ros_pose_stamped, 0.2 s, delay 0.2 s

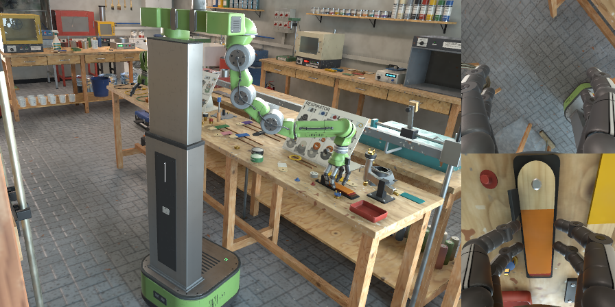R 276 -624 848, 0 0 -100, 96 -28 0, 45, tips 18 -31 147, 18 30 147, -18 31 147, -18 -31 147. L 212 610 1028, 9 30 -95, 52 -83 -21, 126, tips 18 74 147, 18 -74 147, -18 -74 147, -18 74 147. Base. Camera -1249 -1201 1574, 74 57 -37, 63 -78 5
right_pose: {position: {x: 0.2756, y: -0.6238, z: 0.8483}, orientation: {x: 0.801, y: 0.599, z: 0.000, w: 0.000}}
right_gripper: {position: 0.0450}
right_thumb: {thumb_x: 0.0184, thumb_y: -0.0307, thumb_z: 0.1470}
right_index: {index_x: 0.0184, index_y: 0.0304, index_z: 0.1469}
right_middle: {middle_x: -0.0184, middle_y: 0.0306, middle_z: 0.1469}
right_ring: {ring_x: -0.0184, ring_y: -0.0307, ring_z: 0.1470}
left_pose: {position: {x: 0.2124, y: 0.6104, z: 1.0280}, orientation: {x: -0.952, y: -0.262, z: -0.086, w: 0.132}}
left_gripper: {position: 0.1261}
left_thumb: {thumb_x: 0.0184, thumb_y: 0.0740, thumb_z: 0.1466}
left_index: {index_x: 0.0184, index_y: -0.0741, index_z: 0.1465}
left_middle: {middle_x: -0.0184, middle_y: -0.0741, middle_z: 0.1465}
left_ring: {ring_x: -0.0184, ring_y: 0.0741, ring_z: 0.1465}
base: {forward: 0.0000, left: 0.0000, turn_left: 0.000}

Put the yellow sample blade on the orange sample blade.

right_pose: {position: {x: 0.2762, y: -0.6240, z: 0.8561}, orientation: {x: 0.801, y: 0.599, z: 0.000, w: 0.000}}
right_gripper: {position: 0.0456}
right_index: {index_x: 0.0184, index_y: 0.0303, index_z: 0.1470}
right_middle: {middle_x: -0.0184, middle_y: 0.0306, middle_z: 0.1470}
right_ring: {ring_x: -0.0184, ring_y: -0.0306, ring_z: 0.1470}
left_pose: {position: {x: 0.2124, y: 0.6105, z: 1.0279}, orientation: {x: -0.952, y: -0.262, z: -0.086, w: 0.132}}
